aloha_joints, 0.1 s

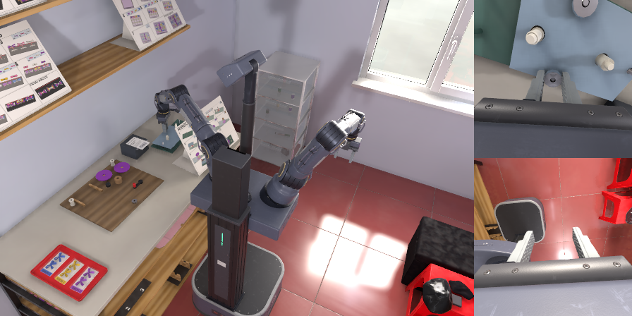R joints -16 -11 -29 112 -26 74 -6, 297 -365 306, 0 0 -100, -1 -100 0, 62. L joints 60 50 -2 53 -9 59 -128, 337 713 54, 1 0 -100, -94 -34 0, 27. Torso joints 536. Base. Camera -1192 -511 1441, 69 33 -64, 46 -89 4
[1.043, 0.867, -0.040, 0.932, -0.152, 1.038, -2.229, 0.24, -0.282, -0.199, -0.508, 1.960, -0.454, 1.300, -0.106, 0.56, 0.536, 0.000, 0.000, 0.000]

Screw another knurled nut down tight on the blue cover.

[1.043, 0.866, -0.043, 0.934, -0.153, 1.033, -2.226, 0.38, -0.282, -0.200, -0.508, 1.961, -0.455, 1.300, -0.105, 0.56, 0.536, 0.000, 0.000, 0.000]
